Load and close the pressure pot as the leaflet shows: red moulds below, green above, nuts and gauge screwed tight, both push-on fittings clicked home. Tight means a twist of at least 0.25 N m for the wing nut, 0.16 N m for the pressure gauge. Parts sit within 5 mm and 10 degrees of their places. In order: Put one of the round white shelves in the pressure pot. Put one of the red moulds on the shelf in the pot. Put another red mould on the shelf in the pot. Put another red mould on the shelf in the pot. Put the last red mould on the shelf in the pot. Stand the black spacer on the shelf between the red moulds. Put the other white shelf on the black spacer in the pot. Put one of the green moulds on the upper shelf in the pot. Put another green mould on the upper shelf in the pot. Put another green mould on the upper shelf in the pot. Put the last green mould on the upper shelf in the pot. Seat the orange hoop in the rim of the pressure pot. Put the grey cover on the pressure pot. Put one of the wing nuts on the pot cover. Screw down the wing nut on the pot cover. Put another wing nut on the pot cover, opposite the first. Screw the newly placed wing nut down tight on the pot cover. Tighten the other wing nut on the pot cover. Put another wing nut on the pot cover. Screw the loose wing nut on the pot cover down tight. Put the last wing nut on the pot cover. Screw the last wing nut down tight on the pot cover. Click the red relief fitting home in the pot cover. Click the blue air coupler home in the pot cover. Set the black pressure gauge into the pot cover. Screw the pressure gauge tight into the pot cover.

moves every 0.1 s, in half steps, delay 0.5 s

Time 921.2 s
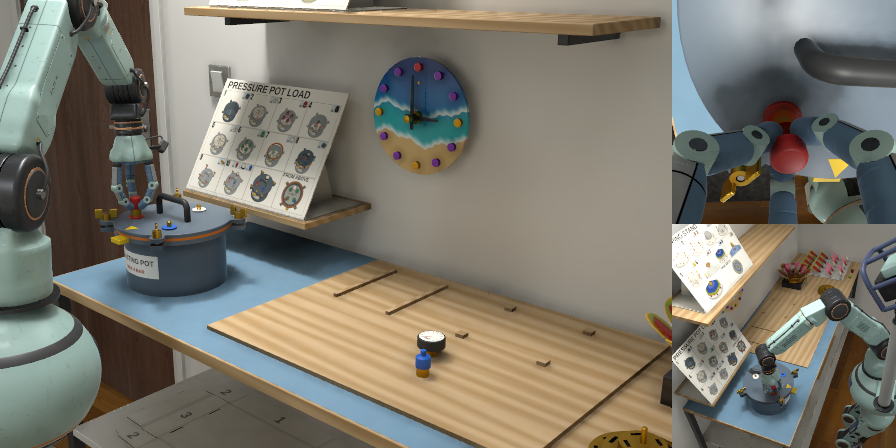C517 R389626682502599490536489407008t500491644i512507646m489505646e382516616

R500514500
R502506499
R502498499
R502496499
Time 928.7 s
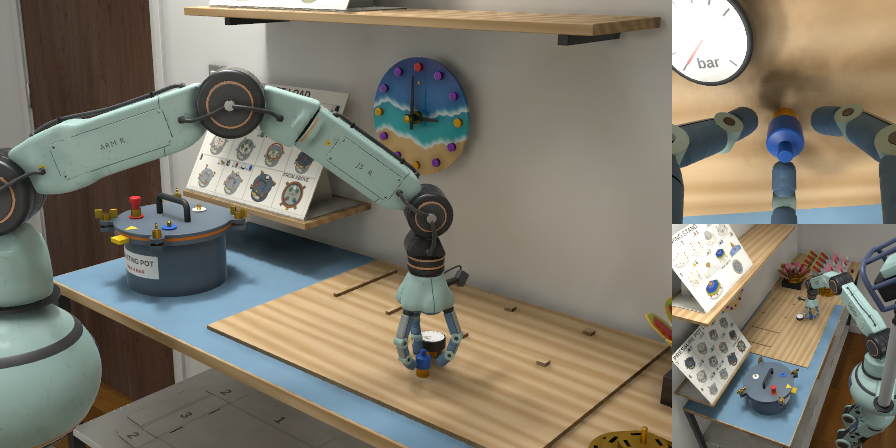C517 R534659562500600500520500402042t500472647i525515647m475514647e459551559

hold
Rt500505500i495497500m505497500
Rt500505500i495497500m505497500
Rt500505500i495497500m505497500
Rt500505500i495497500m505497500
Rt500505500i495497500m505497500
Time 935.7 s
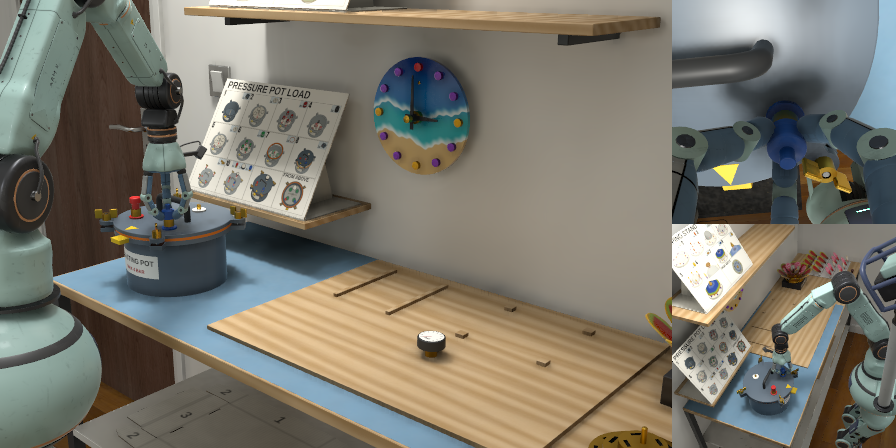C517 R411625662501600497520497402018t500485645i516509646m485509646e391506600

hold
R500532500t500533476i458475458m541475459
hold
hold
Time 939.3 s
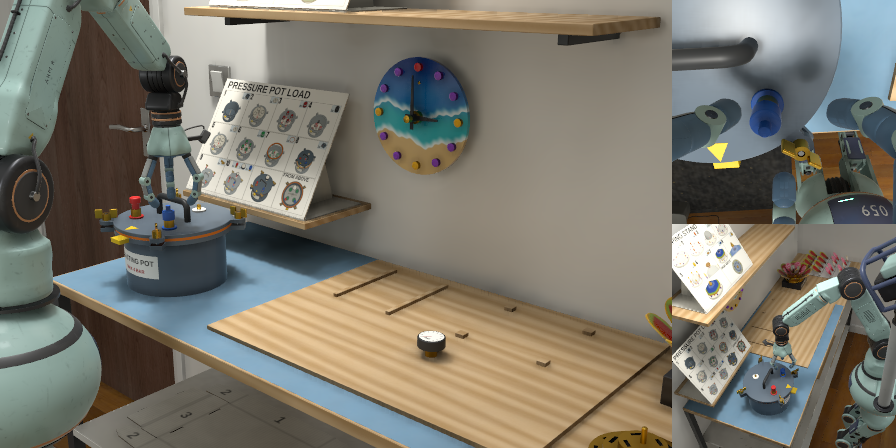C517 R416615659501600497526497403065t500460646i535520647m465520647e390502595

R588526443500464500500
R587524446500464500500
R589524445499462498500
R584524445499462498500
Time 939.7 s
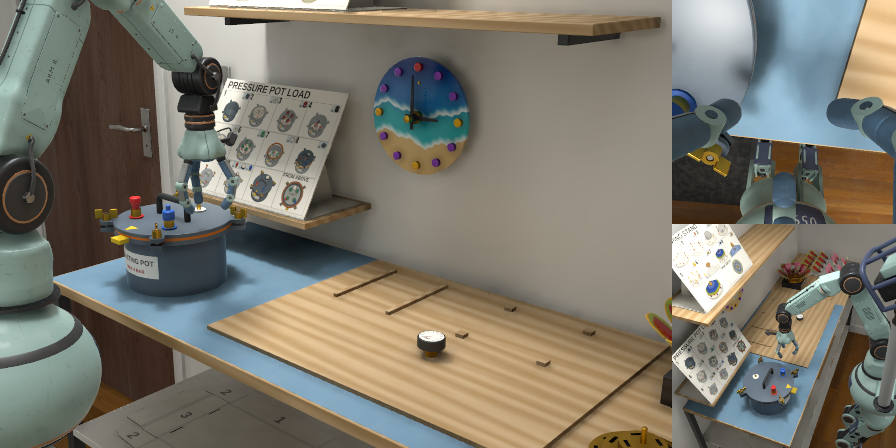C517 R434616647500600498545498411065t500460646i535520647m465520647e396501589

R584524445500462500500
R585522447500464500500
R583524448500464500500
R583524448499462498500
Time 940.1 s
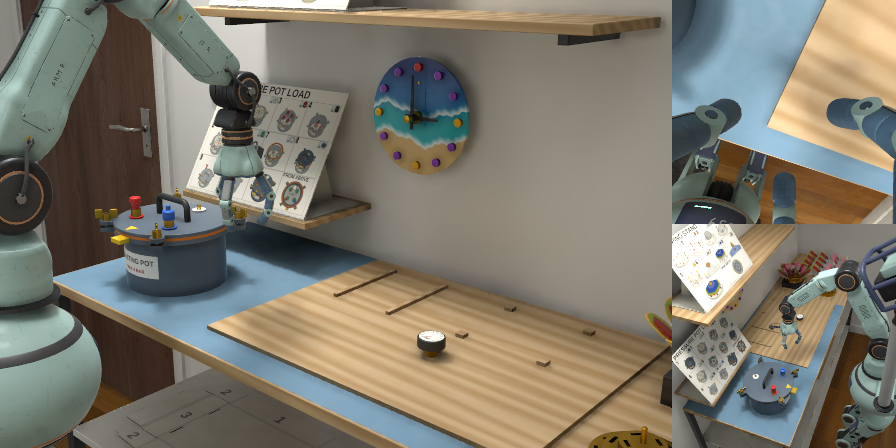C517 R454622635500600498567499426065t500460646i535520647m465520647e405504588

R582522446499462498500
R582522446500462500500
R585524447500462500500
R585524447500464500500
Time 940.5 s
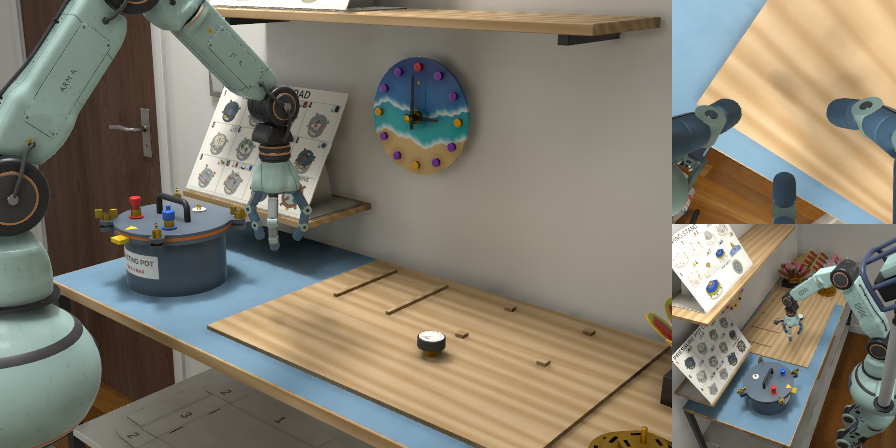C517 R472627623500600499585500447065t500460646i535520647m465520647e415508586

R586524444499464498500
R586524444499464498500
R587524446500464500500
R589524445500466500500
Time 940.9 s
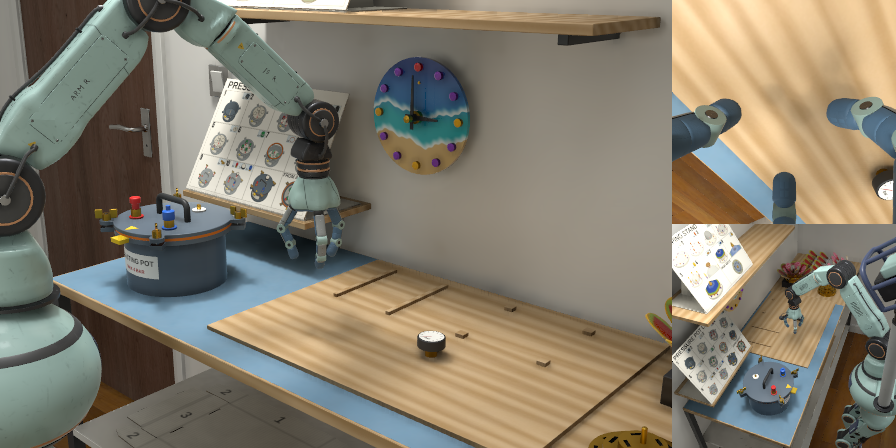C517 R490632611500600499596500474065t500460646i535520647m465520647e427515583

R589526443501468497500
R588528443501470497500
R582530446500472500500
R576532452500476500500
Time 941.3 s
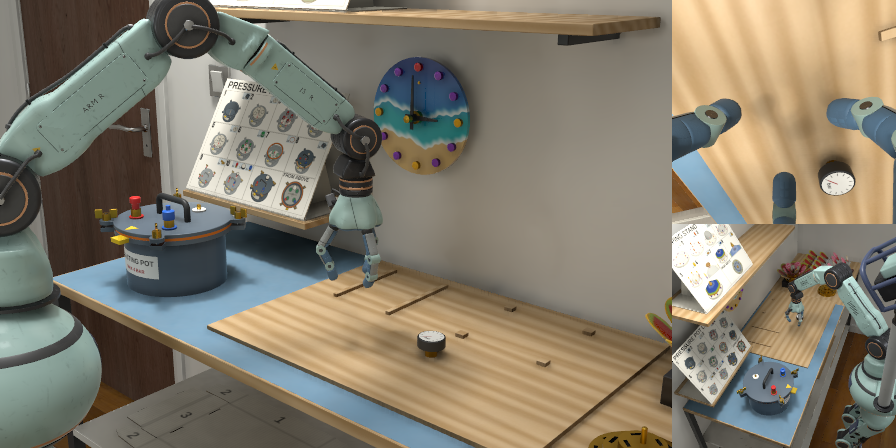C517 R509637599500600499600501501065t500460646i535520647m465520647e439524578

R558530465499482498500
R534524479499488498500
R517516490
hold
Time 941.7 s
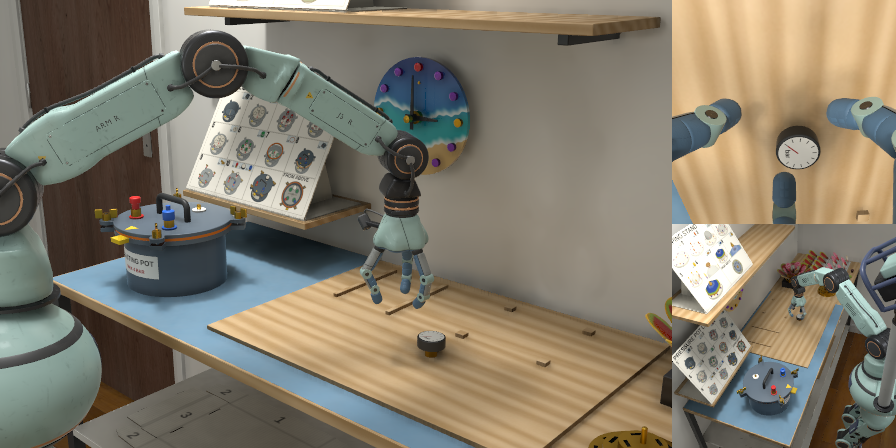C517 R528643587499600500597501525065t500460646i535520647m465520647e451538573

hold
hold
hold
R499512498
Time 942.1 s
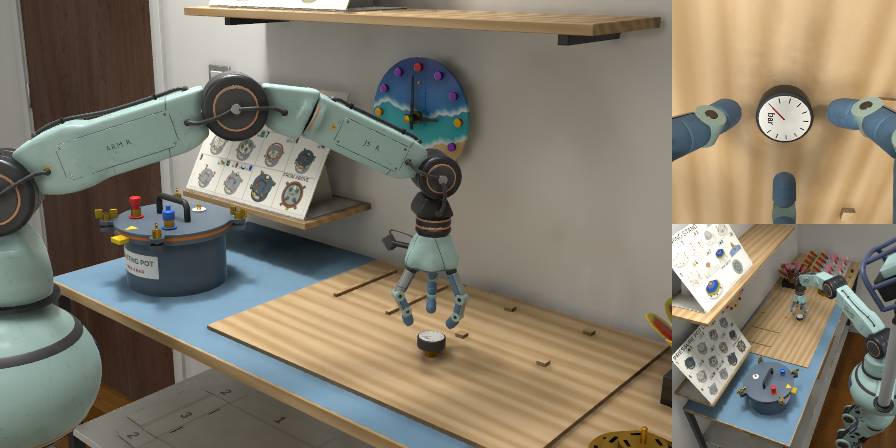C517 R539649580499600500593501536065t500460646i535520647m465520647e459554568

R499528498
R499538498502500499500
R499542498
R499532498
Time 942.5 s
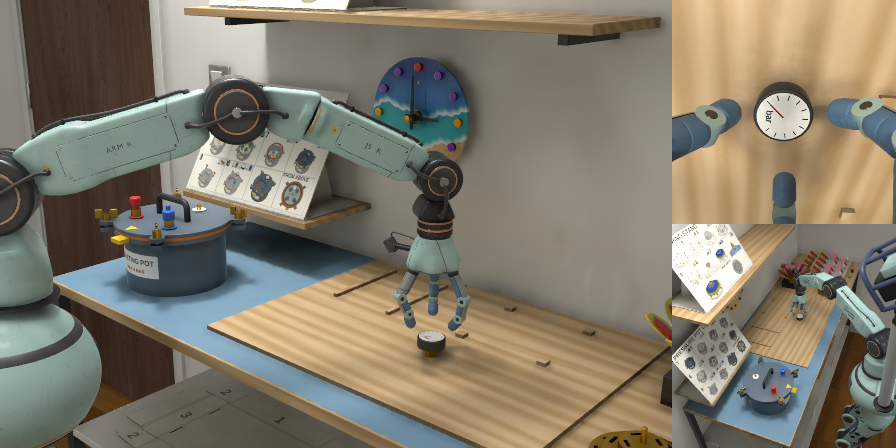C517 R539649580500600500593500536065t500460646i535520647m465520647e459556568

R500520500
R501510502
hold
R500500500
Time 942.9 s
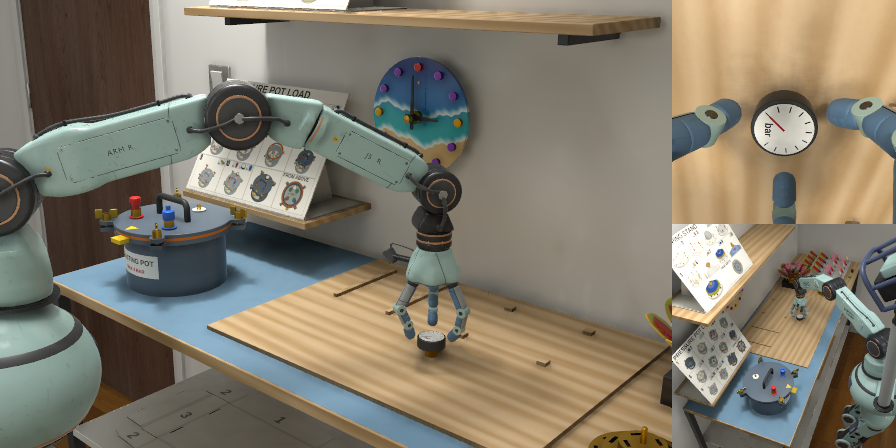C517 R539655580500600500593500536065t500460646i535520647m465520647e460558568

hold
Rt500505500i495497500m504497500
hold
R500502500t500505500m504497500
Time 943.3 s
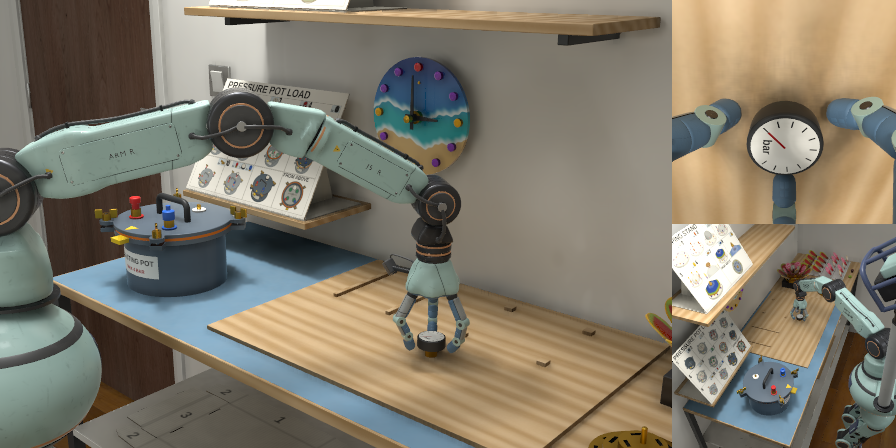C517 R539660580500600500593500536065t500460646i535520647m465520647e461561568

Rt500505500i495497500m505497500
Rt500505500i495497500m505497500
Rt500505500i495497500m505498500
Rt500505500i495497500m505497500
Rt500501500i498499499m502499499
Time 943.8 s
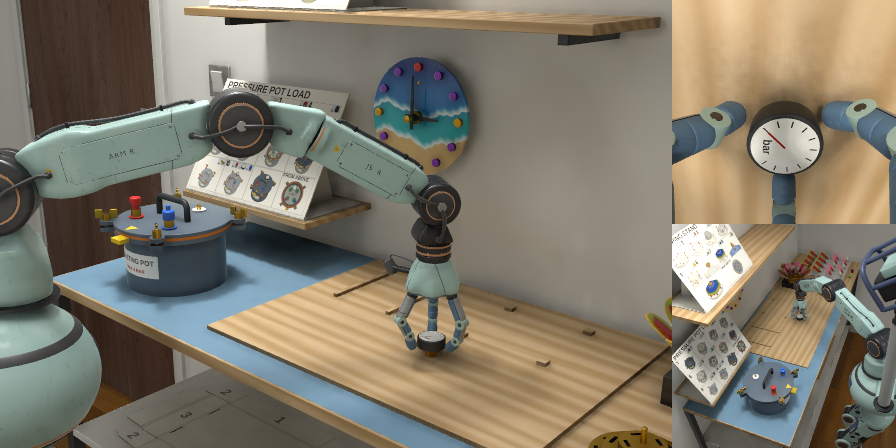C517 R539659580500600500593500536057t500464646i531518647m468518647e461561568

Rt500515494i479488490m520488491
Rt500530485i463478475m537479476
Rt500539476i454473461m545474462
Ri456474463m544475463
hold
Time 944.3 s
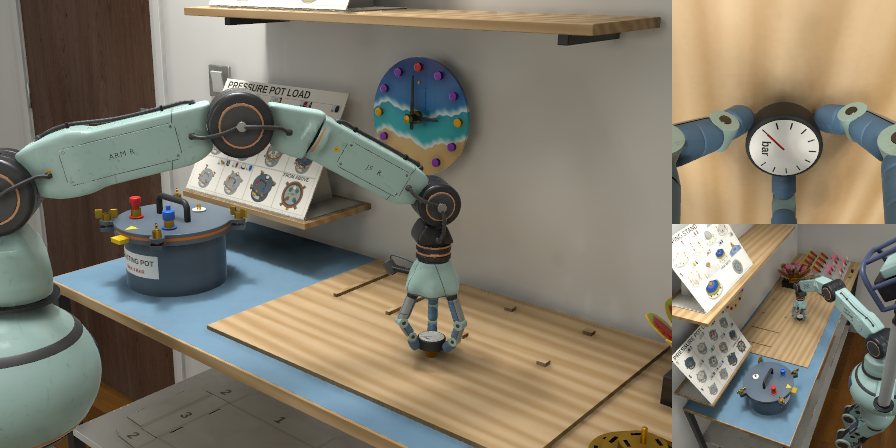C517 R539660580500600500593500536047t500469647i527516647m473516647e461561568

Rt500537478
Rm543474464
hold
hold
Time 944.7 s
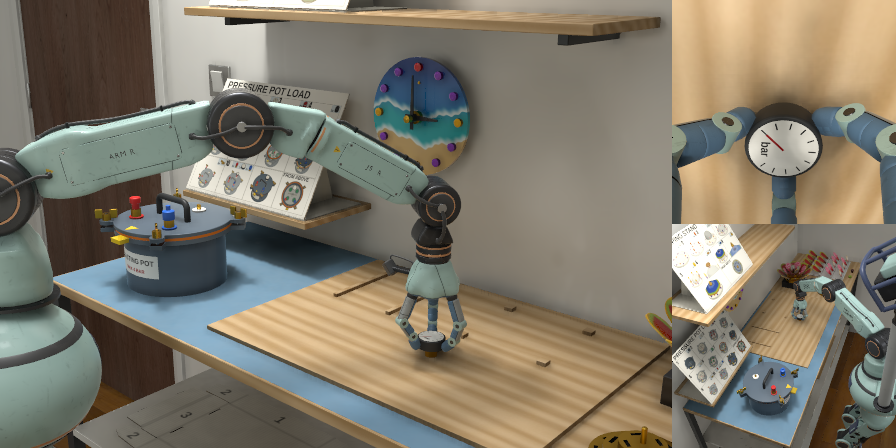C517 R539660580500600500593500536042t500471646i525515646m475515646e461561568

R498480501500496500500
R494460506500492500500
R473446525500478500500
R451440548500462500500
R435444564498450501500
R428456571498444501500
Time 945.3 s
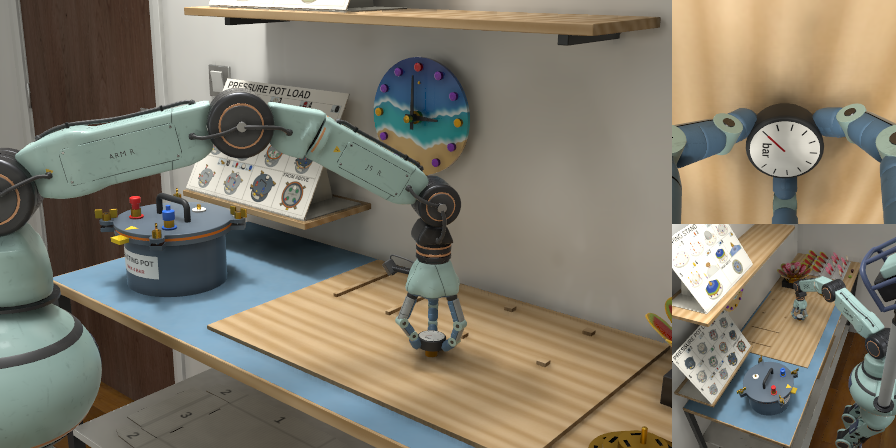C517 R539660580500600500593500536042t500472645i525515646m475515646e461561568

R424466573500442500500
R426470572500440500500
R426470572498436501500
R424470573499432503500
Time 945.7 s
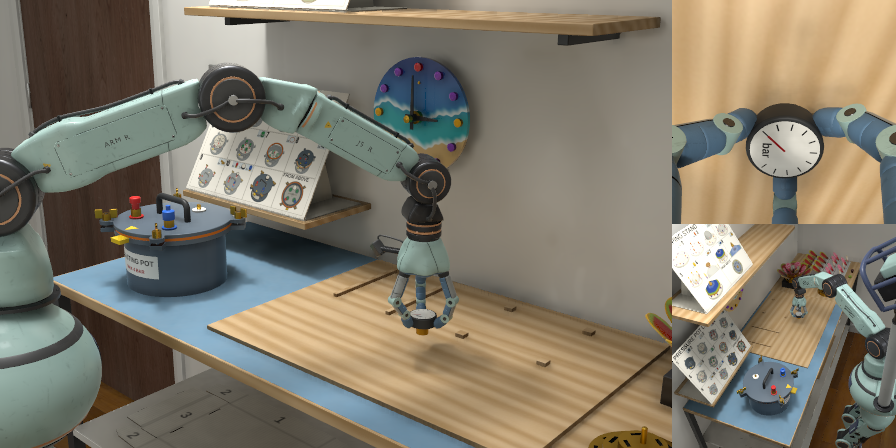C517 R534649585501600501586499551042t500472645i525515646m475515646e456549571

R423472576499430503500
R425474575499430503500
R426474572501428502500
R428474568501430502500
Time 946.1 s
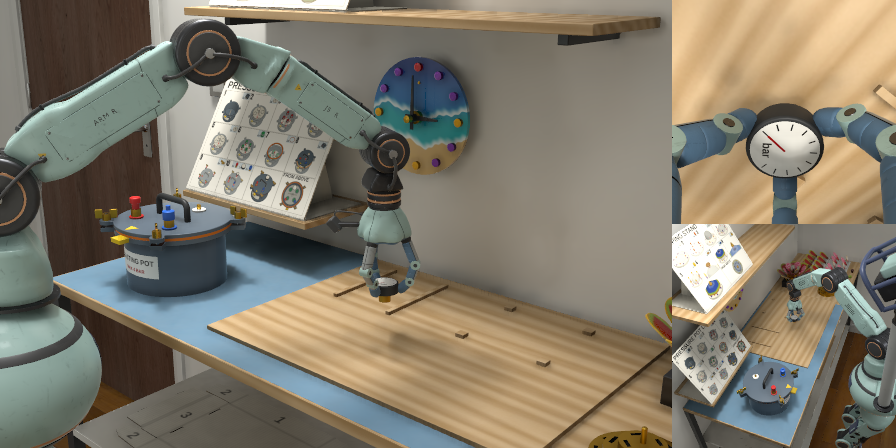C517 R518641601501600500556499583042t500472645i525515646m475515646e446533578

R428472571500428500500
R431474569500430500500
R430476567499430503500
R428474568499428503500
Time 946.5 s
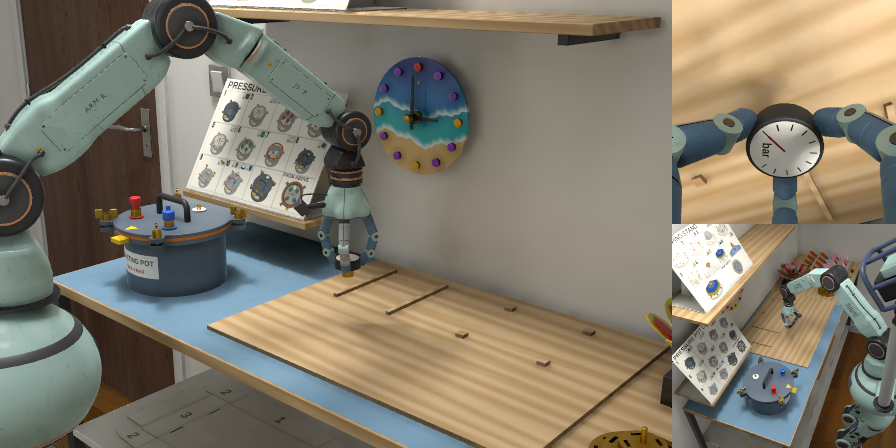C517 R501635617501600500507500600042t500472645i525515646m475515646e435524586

R429474570500428500500
R429474570500428500500
R429474570501430502500
R428474571501428502500
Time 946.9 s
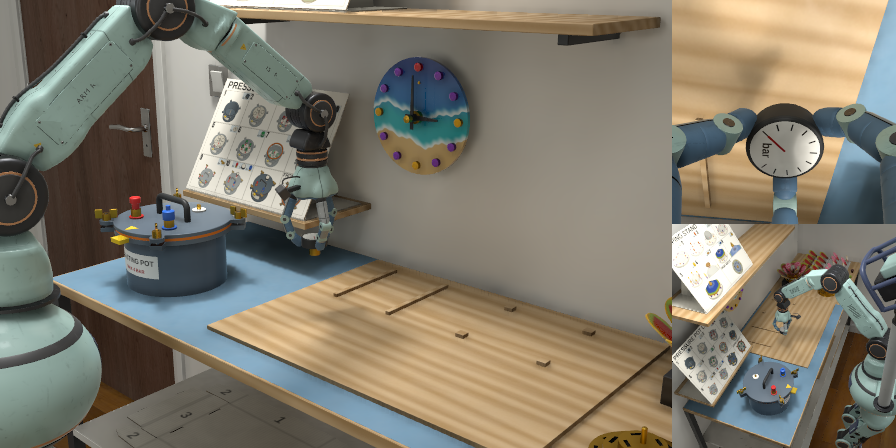C517 R486629632501600500455500589042t500472645i525515646m475515646e425518591

R426474572499428503500t500536479i456473463m543473464
R428474571498430501500
R426472572500432500500
R422472574501432502500
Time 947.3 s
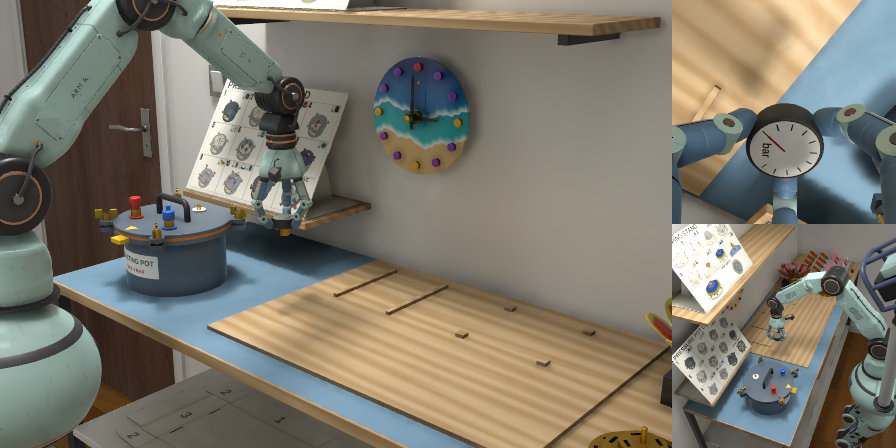C517 R470624647500600500415501553042t500472645i525515646m475515646e417514596

R423474576501434502500
R423480576501438502500
R425486575501442502500
R426494572501446502500
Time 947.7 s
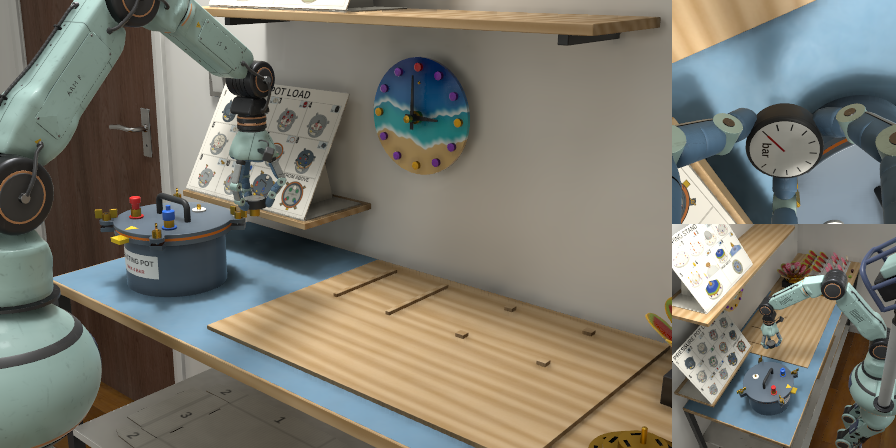C517 R454618663500600499400500502042t500472645i525515646m475515646e409513601

R434514565500452500500
R447528553500460500500
R469532531501474502500
R488528511501486502500
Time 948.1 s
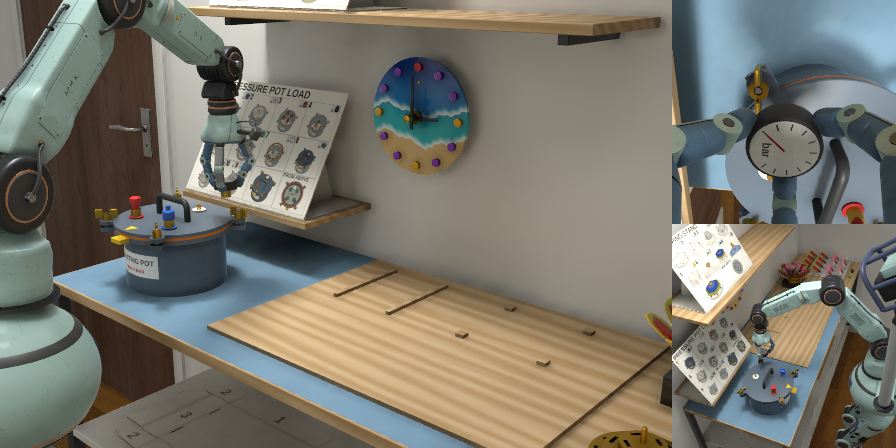C517 R437613679500600499412499453042t500472645i525515646m475515646e402515608

R498516501501494502500
R500504500
R500500500502500499500
hold
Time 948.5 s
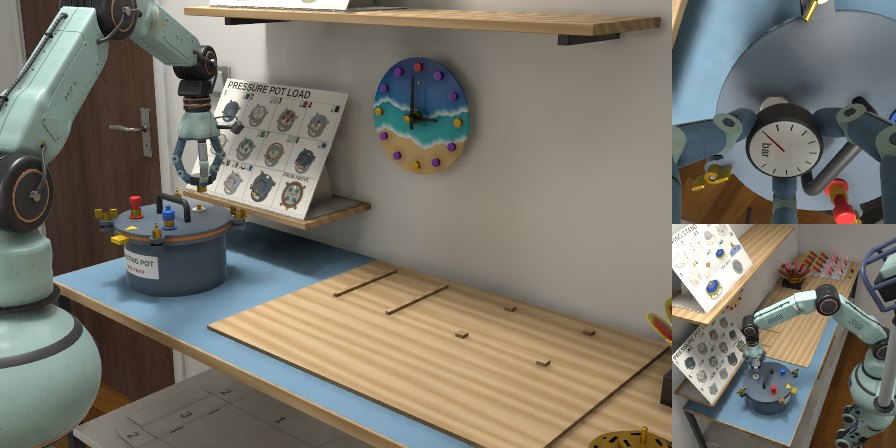C517 R423615693500600499434499425042t500472645i525515646m475515646e397521617

hold
R502508499
R502516499
R502518499
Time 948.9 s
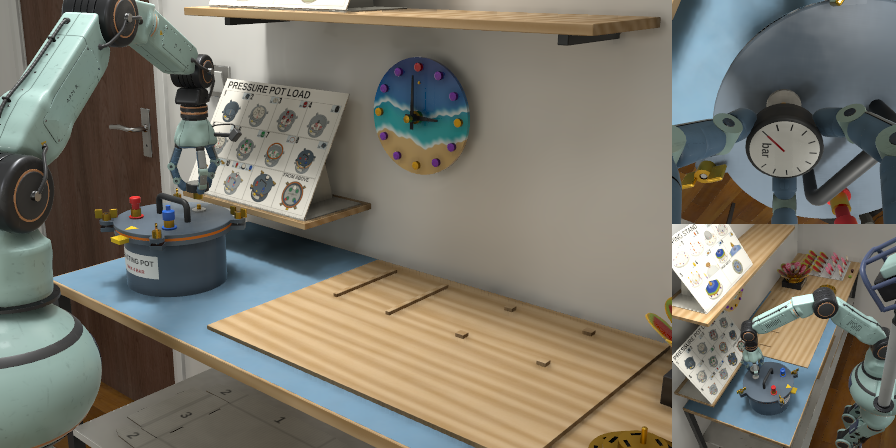C517 R421619695499600499440498420042t500472645i525515646m475515646e397523619

R500514500
R500512500
R500512500
hold
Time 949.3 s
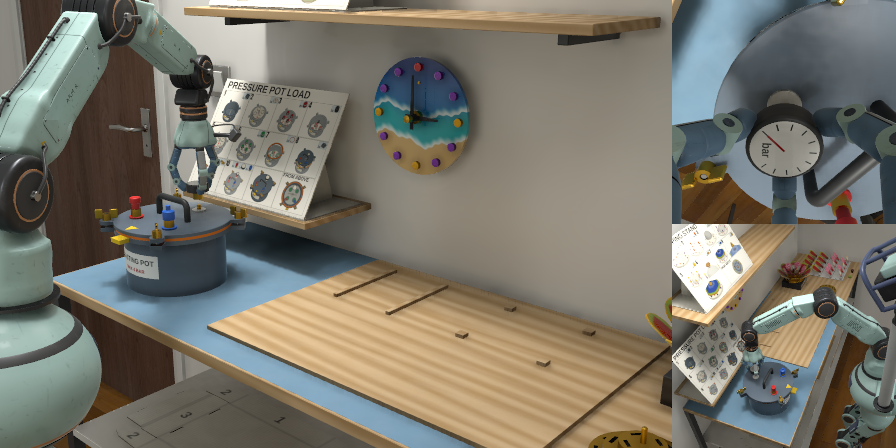C517 R421620695499600500440499420042t500472645i525515646m475515646e397523619

R500502500
hold
hold
R500500500499548498500
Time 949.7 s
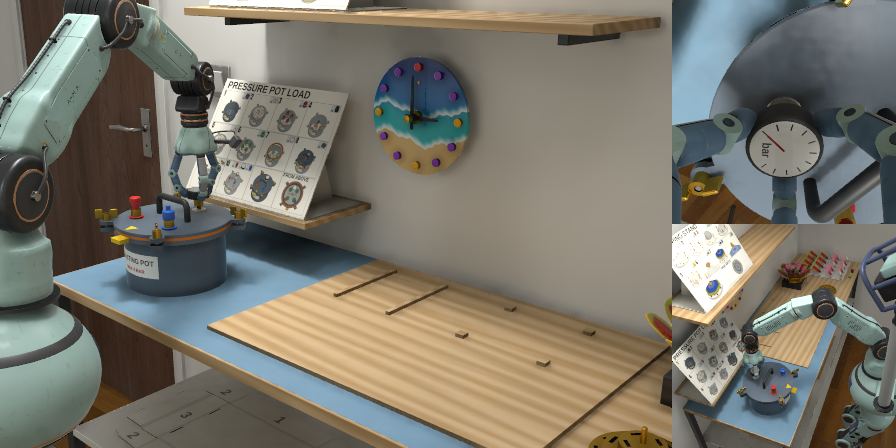C517 R421623695499600500440499420042t500472645i525515646m475515646e397524620

R500500500500596500500
R500500500500616500500
R500500500500616500500
R498500501500616500500
R498500501500616500500
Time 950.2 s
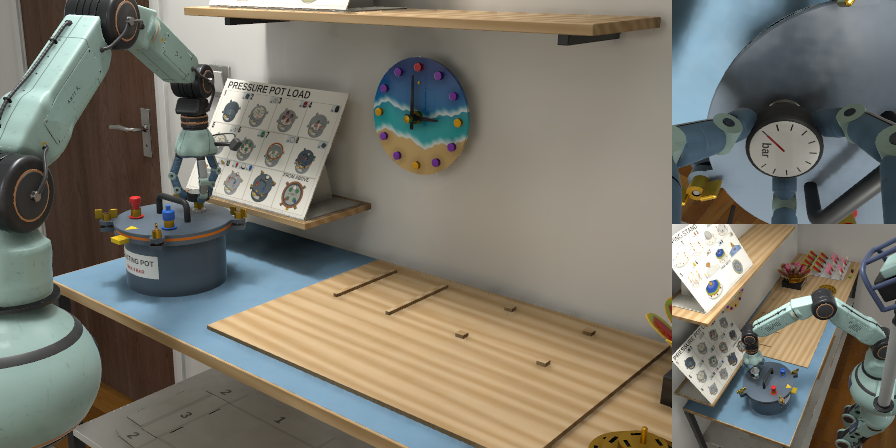C517 R421624695499600500440499420042t500472645i525515646m475515646e397524620

R498500501500616500500
R498500501502618499500
R498500501502618499500
R498500501501618502500
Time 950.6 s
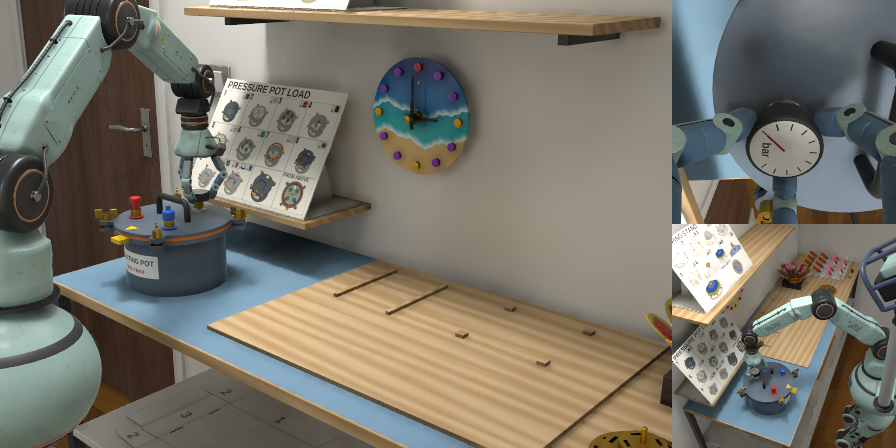C517 R421624695499600500401499487042t500472645i525515646m475515646e397524620

R499500503501616502500
R498500504502618499500
R498500504502618499500
R499500503503614501500i457473463m543473463
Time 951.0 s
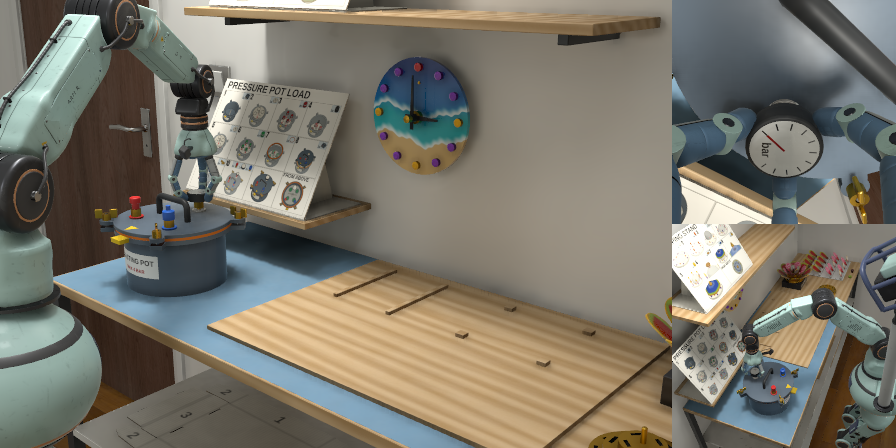C517 R421624695500600500426499567042t500472645i525515646m475515646e397524620

R500500504503616501500
R500500504500618500500
R500500504500616500500
R500500504502616499500
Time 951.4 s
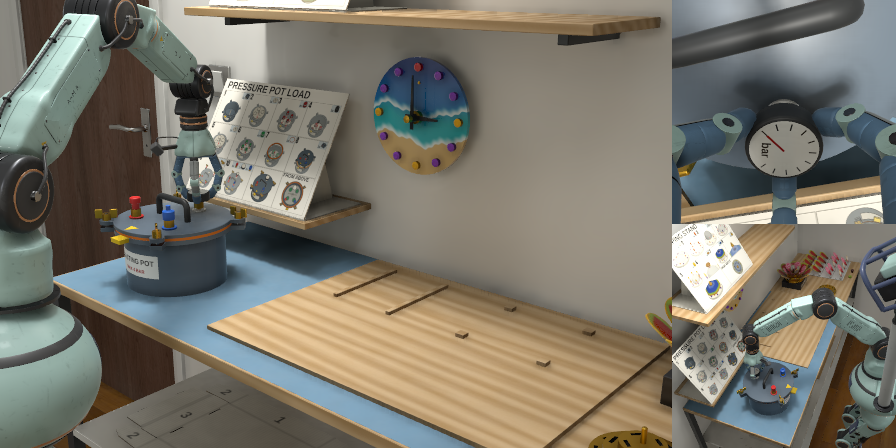C517 R421624695500600501505499600042t500472645i524515646m475515646e397524619

R501500502502618499500
R501500502502616499500
R501500502502616499500
R501500502502618499500
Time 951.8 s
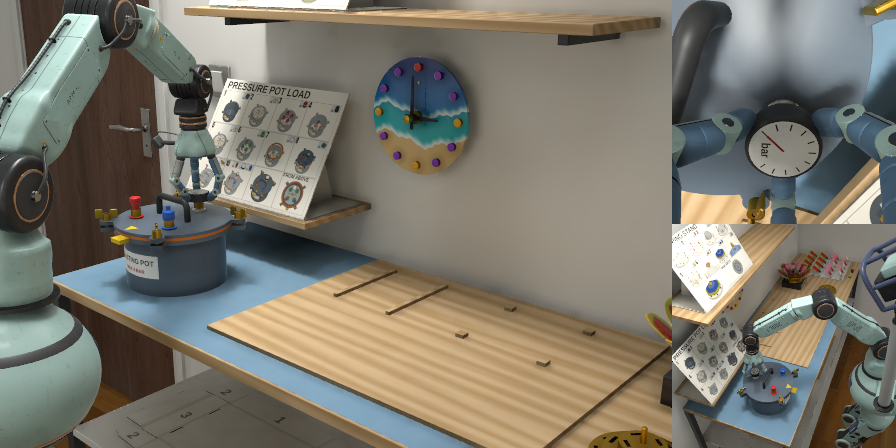C517 R421624695501600500580500560042t500472645i524515646m475514646e397524620

R501500502502616499500
R501500502502616499500
R501500502502616499500
R503500501500608500500i458472464
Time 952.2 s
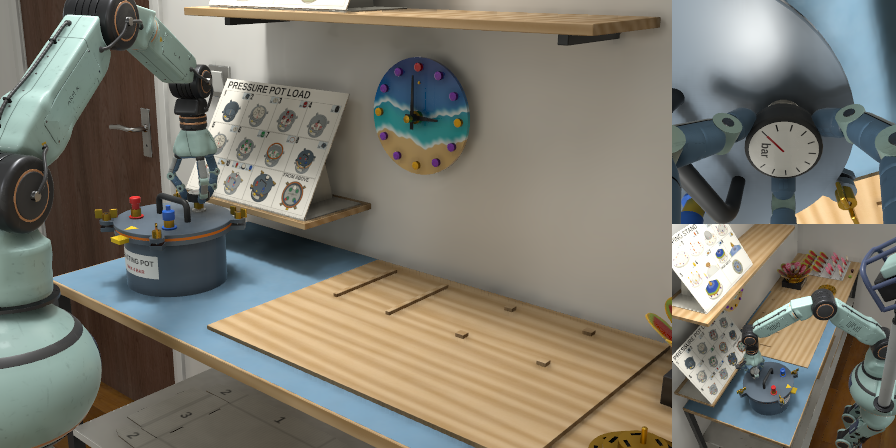C517 R421624695501600499598499479042t500472645i524515646m474514646e397525620

R501500502500568500500
R501500502499524498500
hold
hold
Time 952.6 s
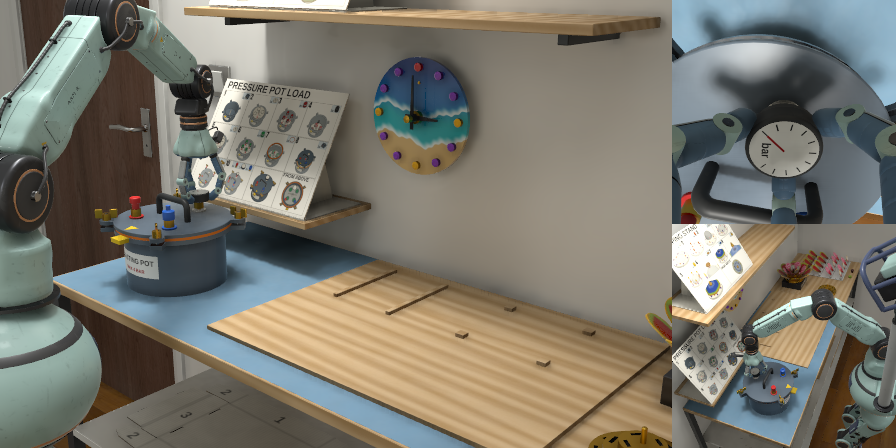C517 R421624695500600499545499411042t500472645i524515646m475515646e397525620

R501500502502496499500t500529486i465477476m535478476
R501500502500488500500t500510497i486491495m514491495
R501500502500470500500t500499500i501500500m499500500
R501500502500448500500t500497500i502501500m498501500
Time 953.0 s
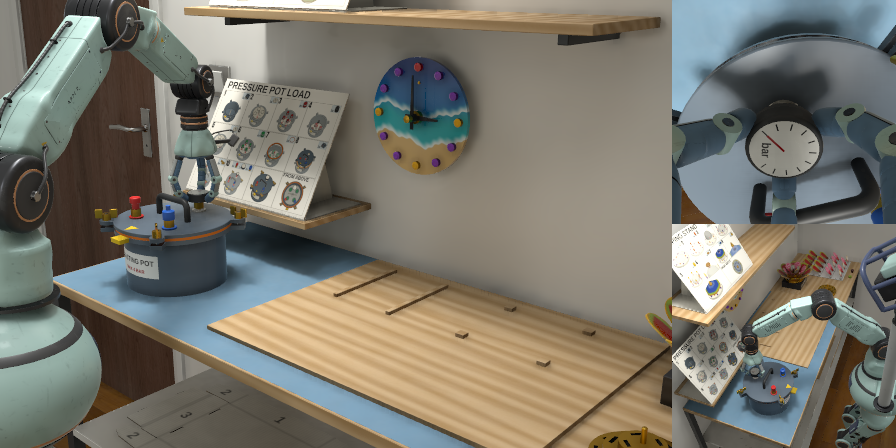C517 R421624695500600499495499400042t500472645i525515646m475515646e397525620

R501502502499422498500t500496500i503501500m497502500
R501502502499402498500
R500500500500392500500
R500500500500392500500t500500499
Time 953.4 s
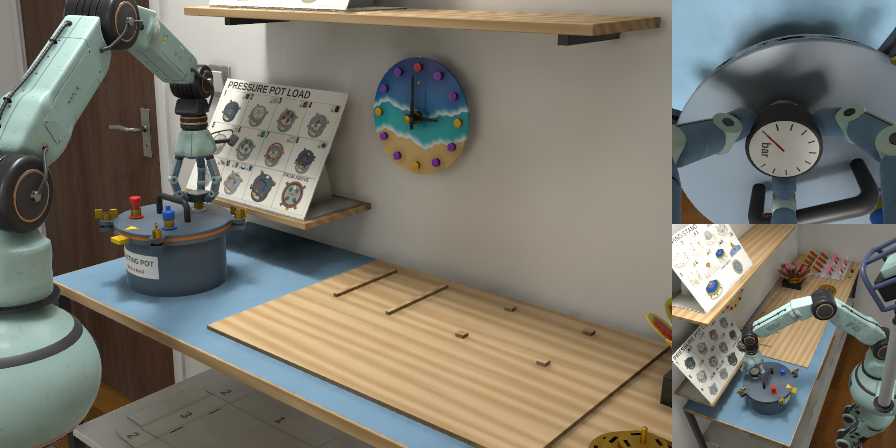C517 R421624695500600499498499400043t500471646i525515646m475515646e397525620

R500500500500392500500t500501500
R498500501498390501500t500500501i502501500
R498500501498390501500t500499501m499501500
R500500500500390500500t500498500i502501500
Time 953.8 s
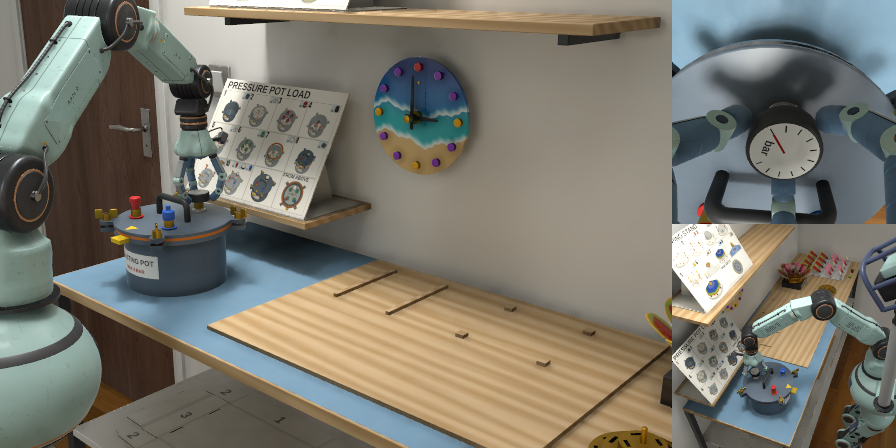C517 R422624695501600499551499414050t500467646i528517647m470517646e397525620

R499500498500390500500
R499500498499390498500t500499500i501500500
R500500500499388498500t500499501
R500500500500390500500i501500500
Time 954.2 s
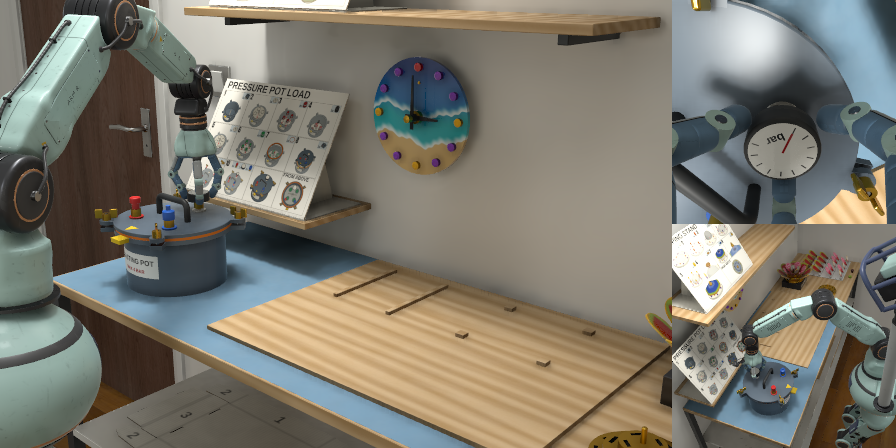C517 R421624695501600500598499479051t500467646i528517647m470517646e397524620

R500500500498388501500
R499500498498390501500
R499500498500390500500
R500500500500390500500
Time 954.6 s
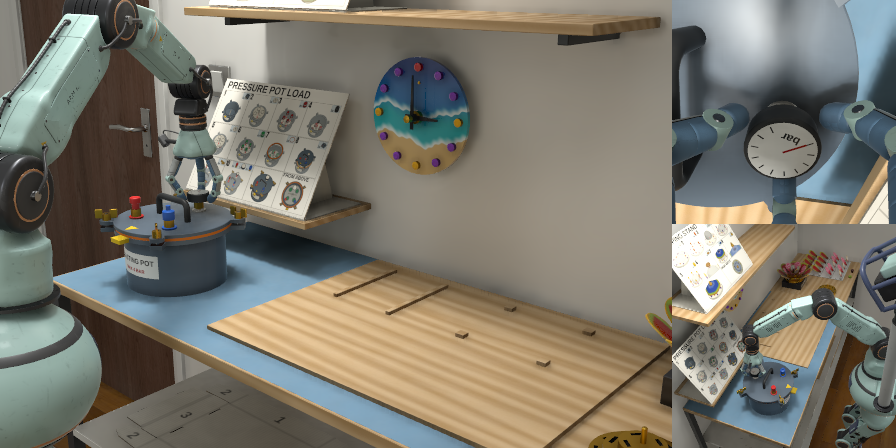C517 R421624695501600501582499557054t500465646i530518647m470518646e397524620

R500500500499390498500
R502500499499392498500
R502500499500390500500
R500500500498390501500m499500500
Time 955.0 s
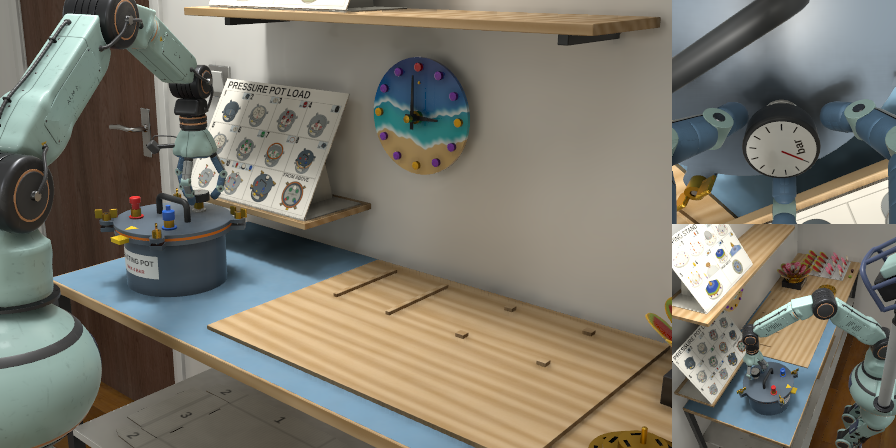C517 R421624695500600501513499599055t500465647i531518647m469518646e397524620

R500500500499390498500
R500500500499398498500
R500500500500436500500
R500500500500478500500
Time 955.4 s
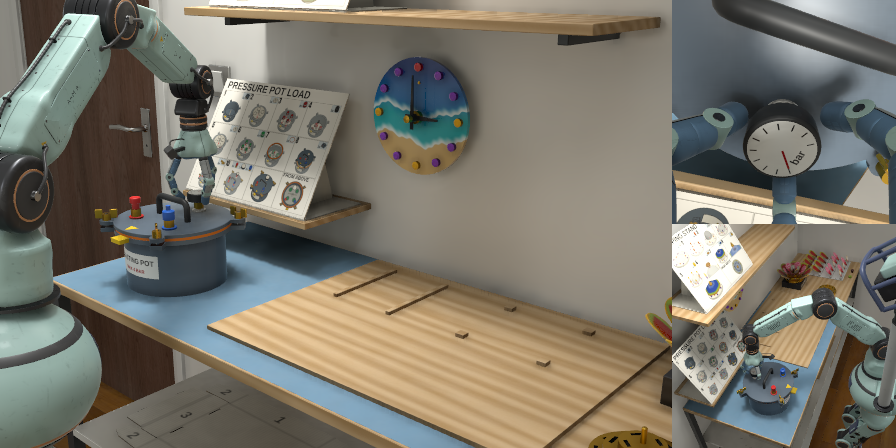C517 R421624695499600501436499577055t500465647i531518647m469518646e397524619

hold
hold
R500500500500504500500t500506500i496497500m504498500
R500500500500506500500
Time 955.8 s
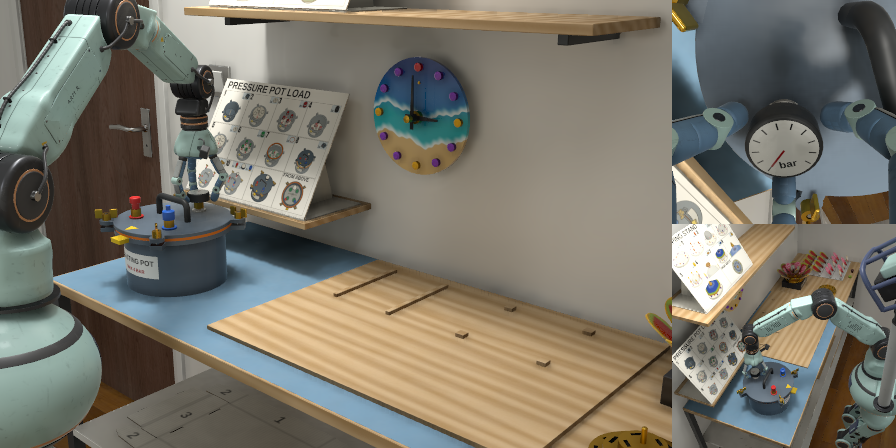C517 R421624695499600500400499507056t500465647i531518647m469518646e397524620

R500500500500510500500t500506500i496497500m504498500
R500502500500516500500t500501500i495498500m504498500
R500502500500530500500i499500500m504498500
R499500498500550500500m501499500
